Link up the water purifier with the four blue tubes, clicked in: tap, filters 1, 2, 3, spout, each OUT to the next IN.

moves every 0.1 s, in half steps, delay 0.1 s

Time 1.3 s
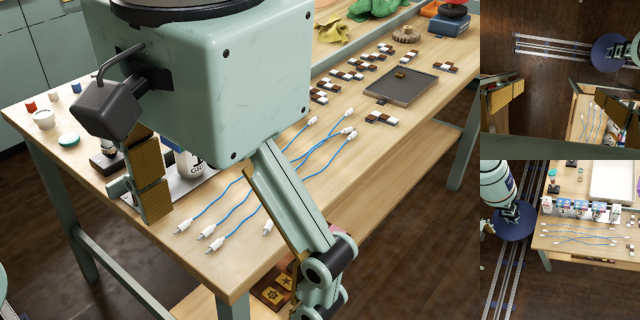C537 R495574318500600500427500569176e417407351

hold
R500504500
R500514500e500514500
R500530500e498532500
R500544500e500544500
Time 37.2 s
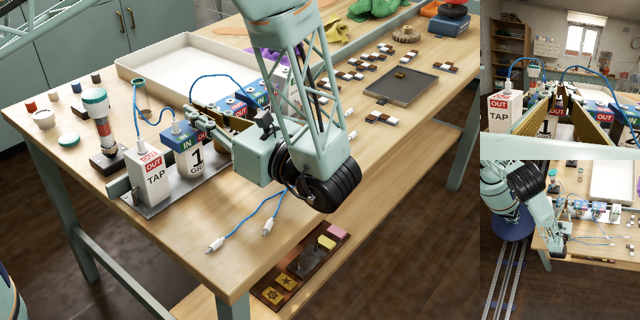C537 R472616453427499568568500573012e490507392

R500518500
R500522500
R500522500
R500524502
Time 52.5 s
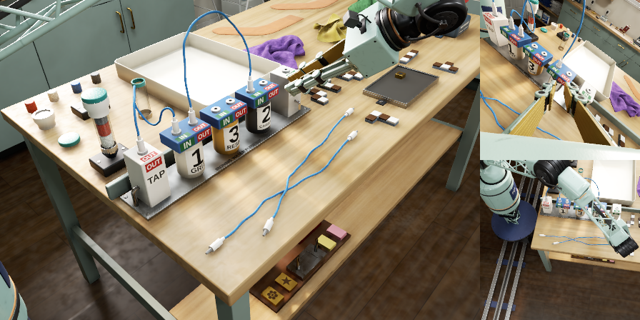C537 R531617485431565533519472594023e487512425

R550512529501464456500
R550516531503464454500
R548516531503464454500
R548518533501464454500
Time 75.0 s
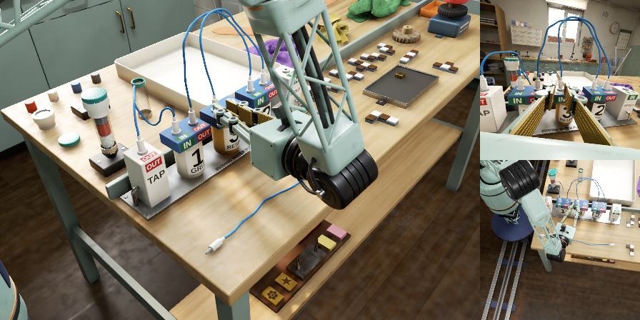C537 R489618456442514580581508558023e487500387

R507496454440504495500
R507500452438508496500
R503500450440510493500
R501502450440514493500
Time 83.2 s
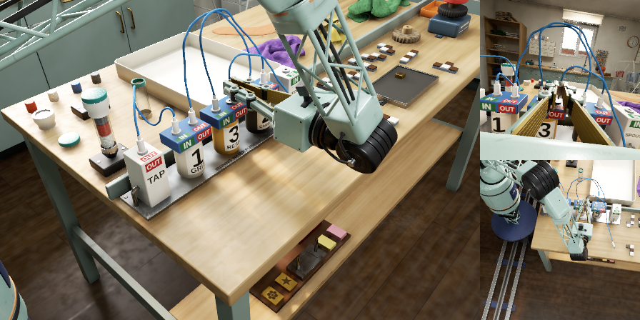C537 R492614475427500568568500573011e492514407

R500512500
R500512500
hold
hold
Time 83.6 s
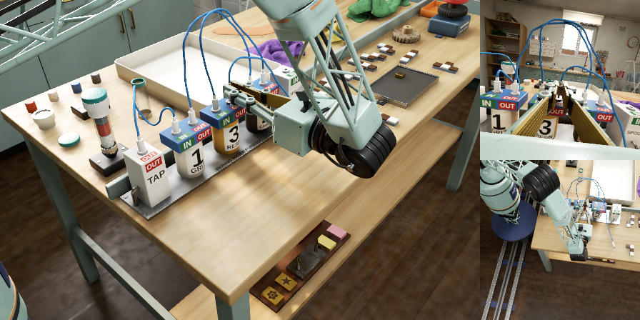C537 R492616475427499568568500573011e493516407

hold
R500512500
R500518500
R500522502
R500522502
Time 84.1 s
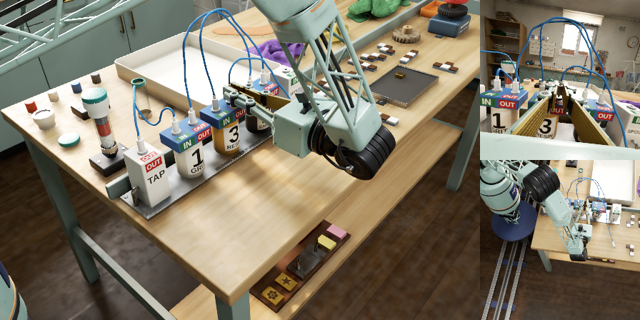C537 R492617475427499568568500573011e493517407

R500526502
R500528502
R500526502
R500522502
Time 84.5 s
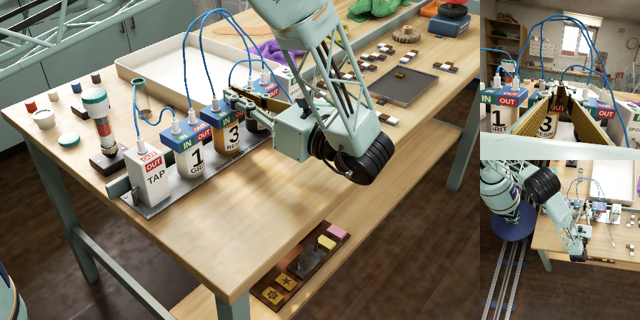C537 R492619475427497568568500573012e494520407

hold
hold
R500514502
R500506502
R502500502
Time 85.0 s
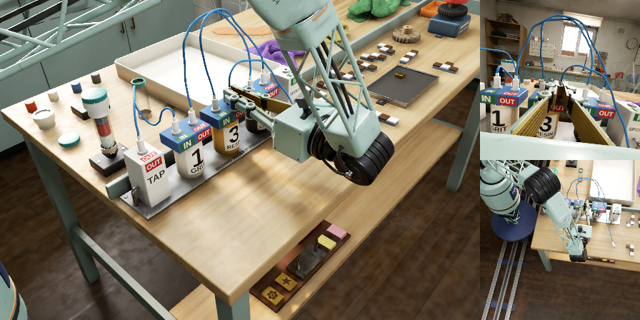C537 R492619475427498568568500573011e494520407

R502496502
hold
R502496500
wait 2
R502498500502500500511
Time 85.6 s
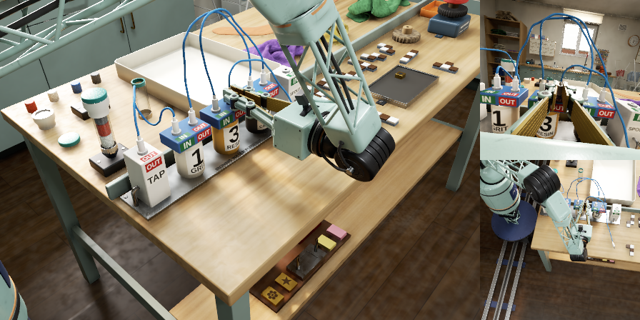C537 R492619475427500568568501573011e493518407

hold
hold
R500500500
hold
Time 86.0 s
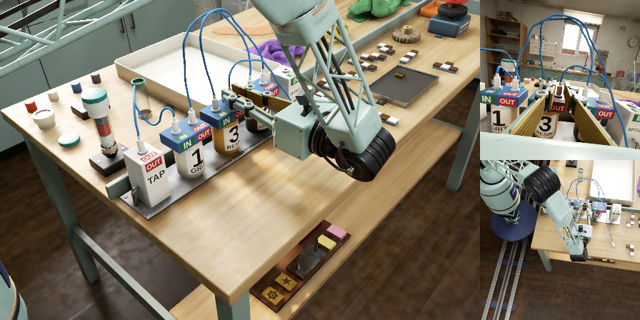C537 R492618475427499568568500573023e493518407

hold
hold
hold
R514500491500502498500
R527500480498504494500
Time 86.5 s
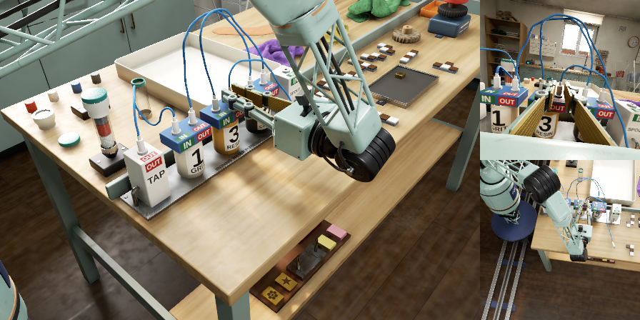C537 R492618475427499568568500573023e493518407

R548496471489500481500
R563494472480494467500
R569494480472490458500
R568498490465490454500
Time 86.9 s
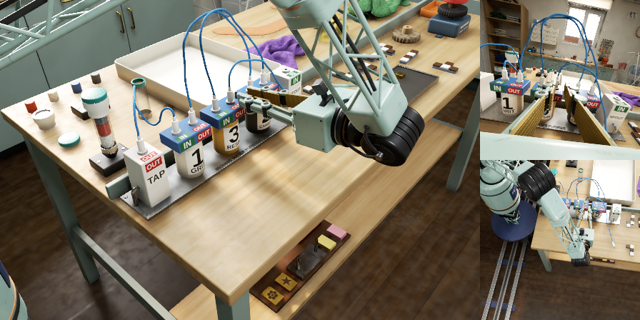C537 R504618469427518566566496575023e492513403

R566500500463490452500
R568502506465490452500
R571506512465490452500
R571508516463490452500
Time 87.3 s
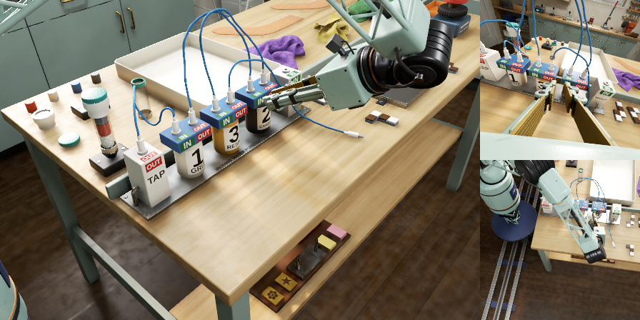C537 R519618469434556551558495581023e484499407

R575512522463490450500
R577516524465490448500
R580520528467488448500
R582524531469488448500
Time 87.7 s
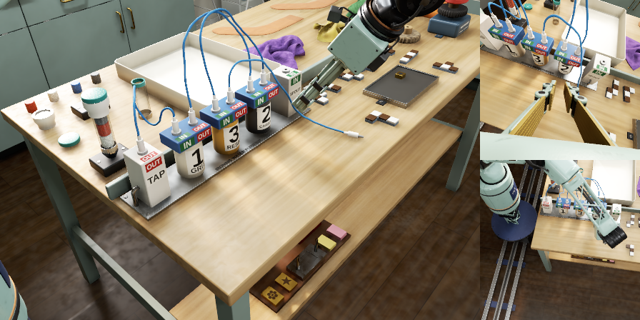C537 R535621473455585528550497587023e476490419

R586532535469488446500
R584536535471488448500
R578542534477488451500
R572548530484488459500
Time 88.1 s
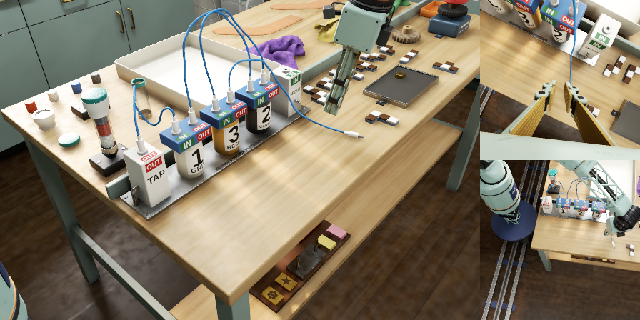C537 R553628480485599506541500591023e470489432

R553544521490492473500
R537540514
R520526507
R510512503
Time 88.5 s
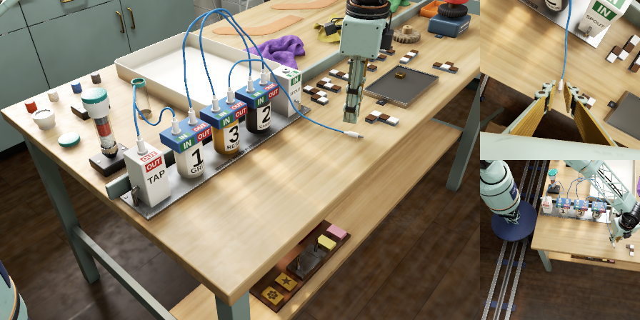C537 R563637483498600500536501593023e471495440

R502502502
hold
hold
R500502500
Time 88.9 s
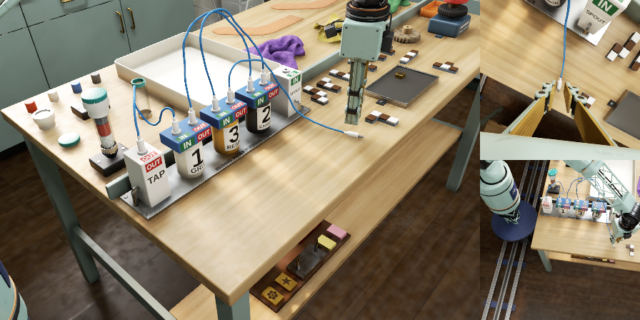C537 R564638484500600500536500593023e471495440

hold
hold
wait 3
R500510500
R500520500
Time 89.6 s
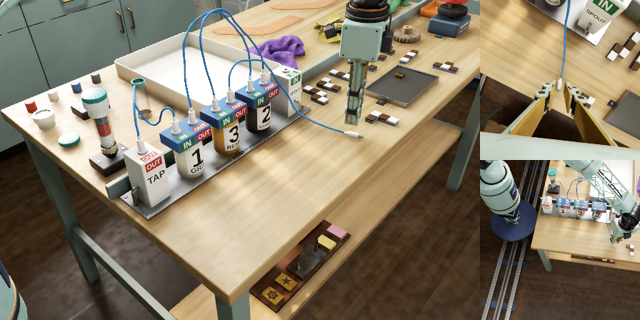C537 R564638484500600500536500593023e471495440

R500536500
R500544500
R500544500
R500536500
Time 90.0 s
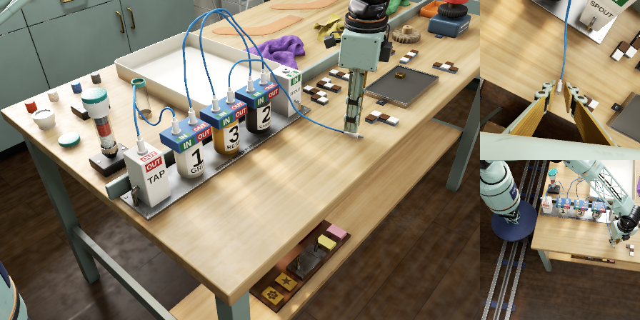C537 R564645484500600500536500593023e473499441

R500522500
R500510500
hold
R500502500
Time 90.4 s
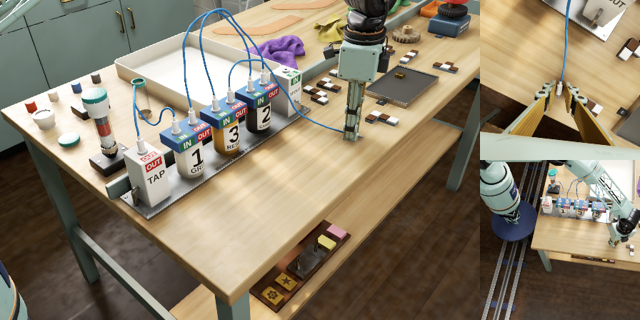C537 R564651483500600500536500593023e474502442

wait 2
R500502500500500500490
R500502500500500500490
R500502500500500500490
R500502500500500500487
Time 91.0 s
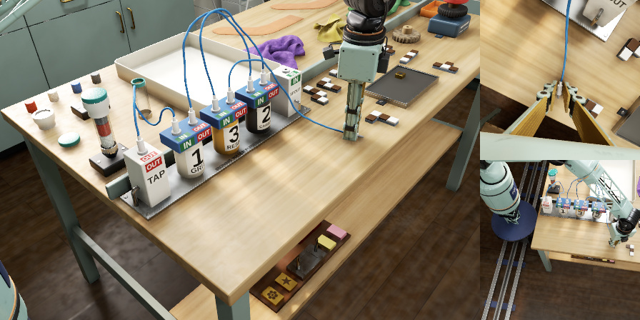C537 R564651483500600500536500593013e474502442

hold
hold
hold
hold
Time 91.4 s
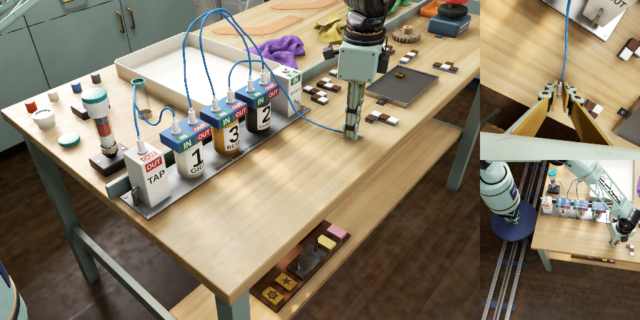C537 R564651483500600500536500593012e474501442

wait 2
R500486502
R500468500502502504500
R500448498515508517500
R502442498528516530500
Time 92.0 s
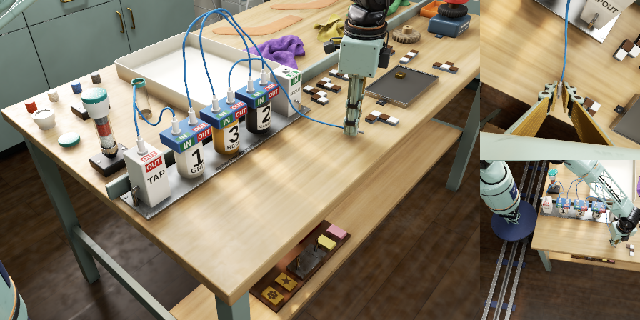C537 R564646484498600501538499593012e474500441

R502446498536518540500
R500450500541518544500
R498452500541520544500
R496452500543520544500
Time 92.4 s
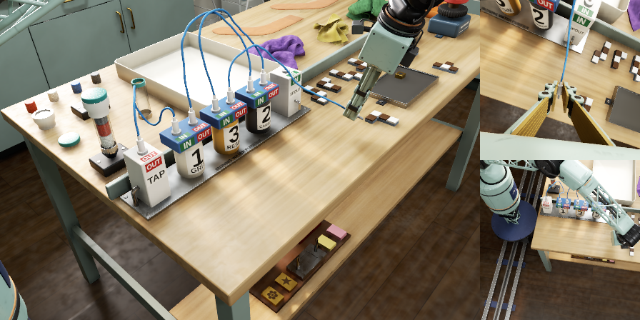C537 R564634484474593526552490585012e482505429

R494452502543520544500
R494454502543520546500
R490458505543520546500
R486460505543520546500
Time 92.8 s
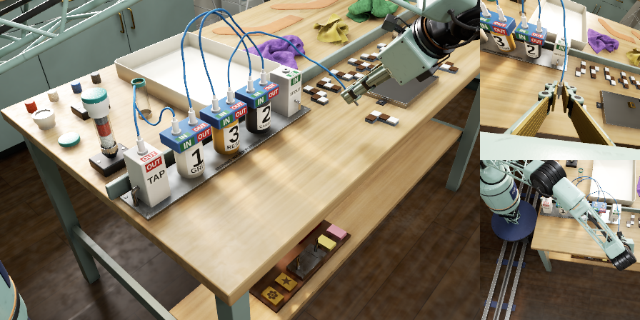C537 R562624484456572554567487573012e491518416

R482460509543520544500
R481462511543520544500
R477464513541518544500
R473468518540518542500
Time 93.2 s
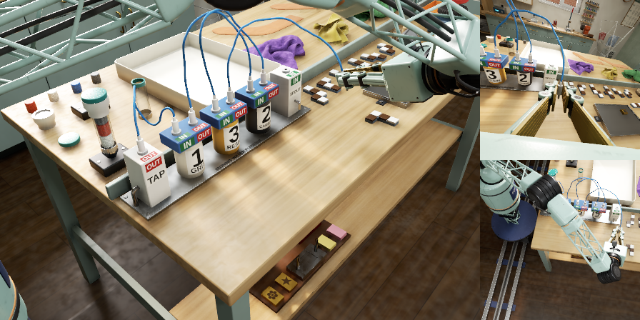C537 R558615487449538577581491558012e497528406

R458464530534516538500
R440464543528514530500
R423474558515506517500
R414490569
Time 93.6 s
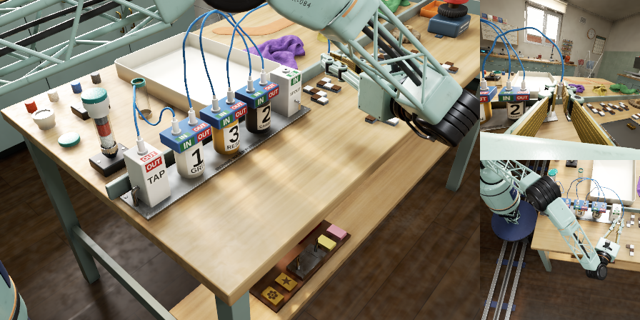C537 R548608495454506589589499546012e497528405

R416510571
R425522562
R446526545
R462522532
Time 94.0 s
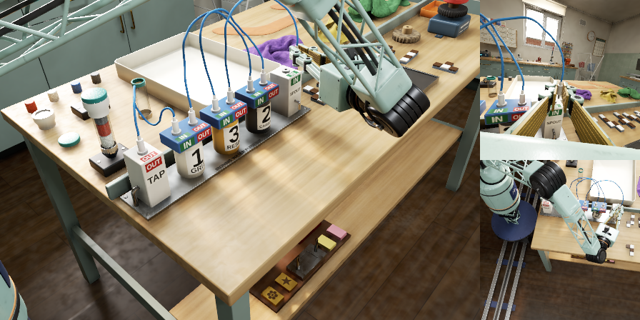C537 R531610509454505589589500546012e492519415

R479516517
R488508509
hold
R498500502
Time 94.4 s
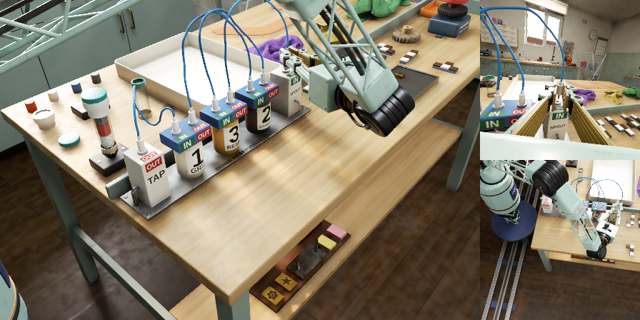C537 R527613512453506588588500547012e491519419

hold
hold
R500504498502500500500
R498510498
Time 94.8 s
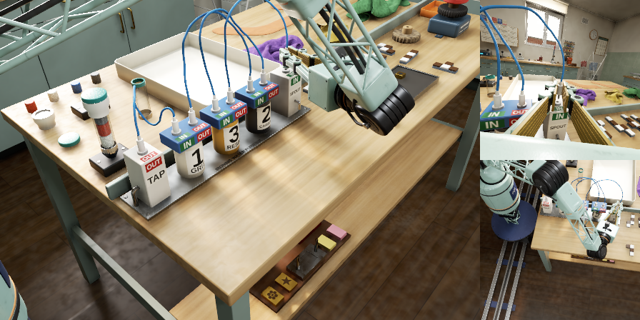C537 R527613513453506588588500547012e491519419

R498512500502500502500
R500512500
R502512500
R500512500
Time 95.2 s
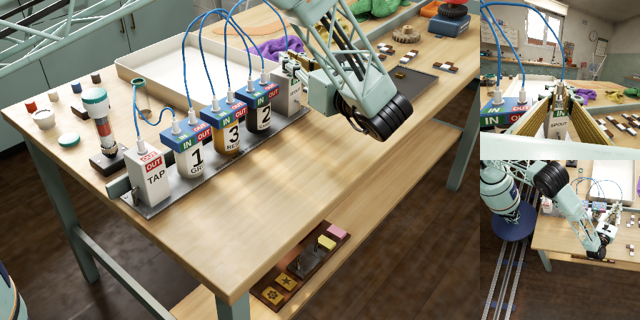C537 R526615512453504588588500547012e492521419

hold
R500506500
hold
hold
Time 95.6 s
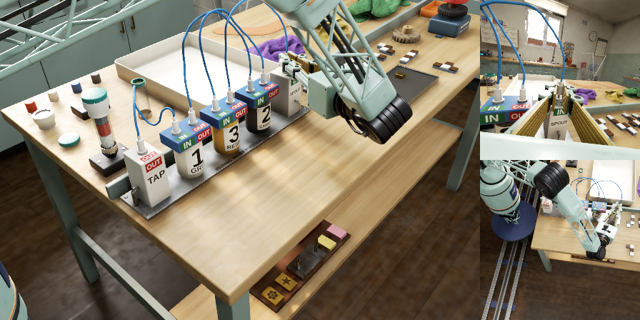C537 R526616512453504588588500547012e492522419

R500512502
R500518502
R500524502
R500524502
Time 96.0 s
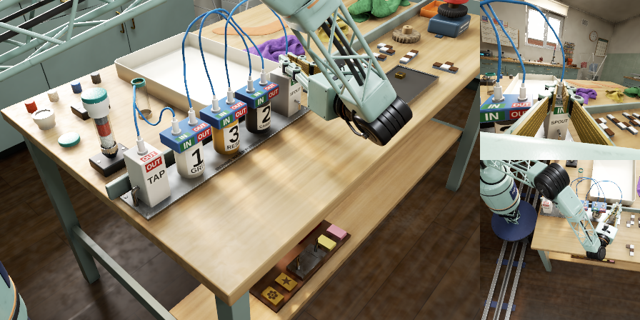C537 R526617512452504588588500548012e493523419

R500526502
R500528502
R500530504
hold
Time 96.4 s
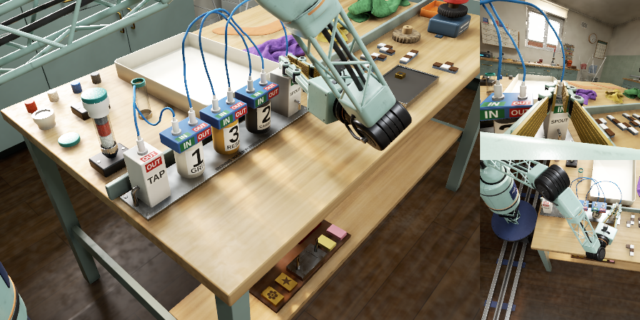C537 R526618512453502588588500547012e494526419

hold
R500514502
R500506502
R500500502
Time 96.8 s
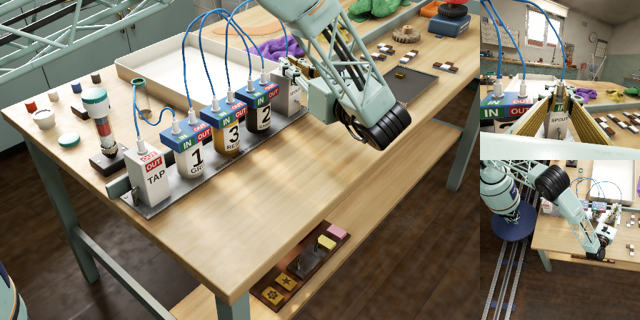C537 R526619512453503588588500547012e494526419

R500496502
hold
hold
hold
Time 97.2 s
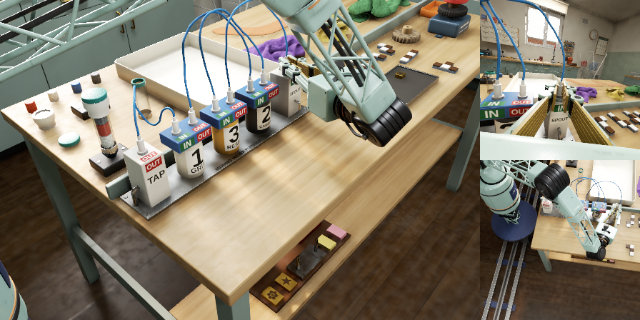C537 R526619512453505588588500547012e493524419

R500498500502500500511
hold
hold
R500502500
hold
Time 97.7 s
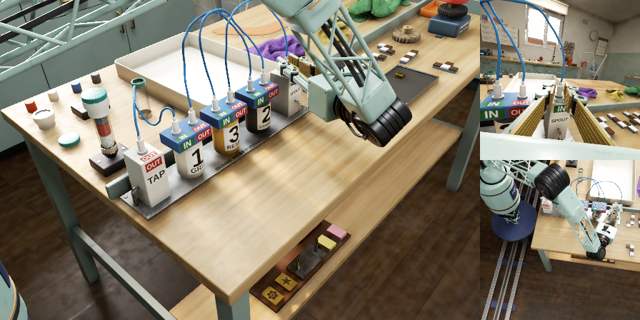C537 R526618512453504588588500548023e493524419

hold
hold
hold
R507500488
R516498471
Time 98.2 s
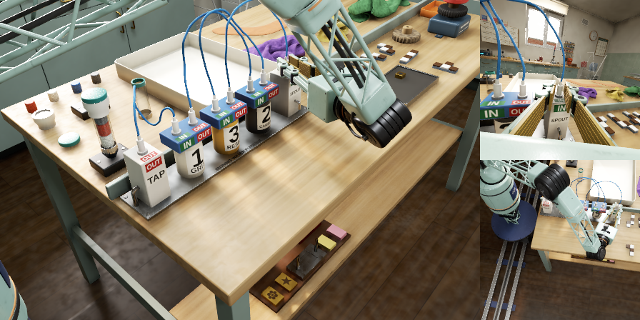C537 R526618512453504588588500548023e493524419

R533490440
R543480417
R549468407
R545464415
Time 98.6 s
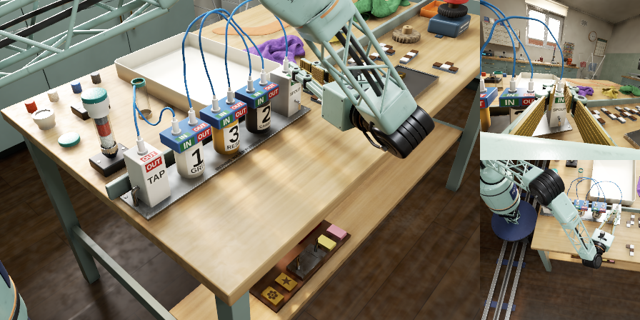C537 R534615498453505588588500547023e495525411

R536462434500500500500
R525468452
R513480475
R507490488
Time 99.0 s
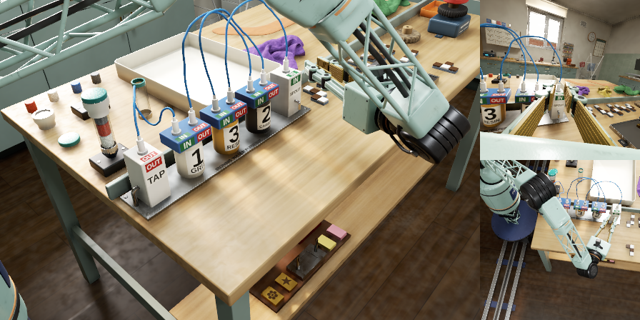C537 R541608484453505588588500547023e496522400

hold
hold
hold
hold
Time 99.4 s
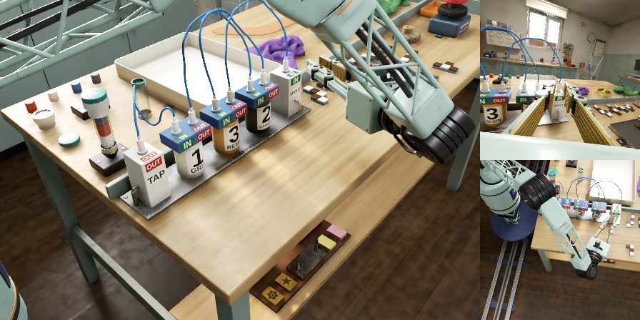C537 R542607484453505588588500547023e496522399

hold
hold
hold
hold
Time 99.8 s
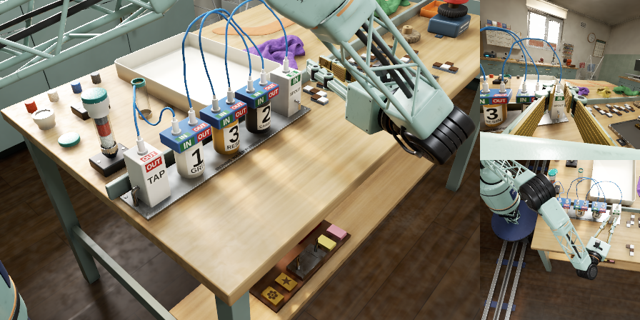C537 R542607484453505588588500547023e496522399

hold
hold
hold
hold
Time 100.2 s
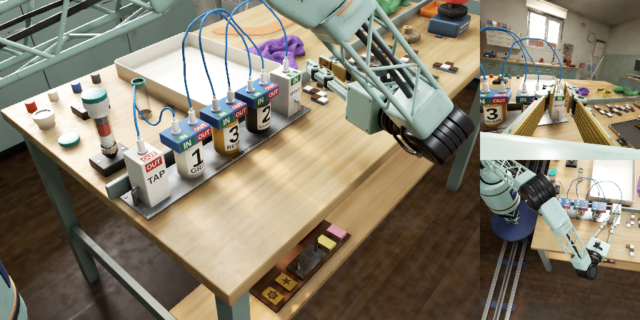C537 R542607484453505588588500547023e496522399

done
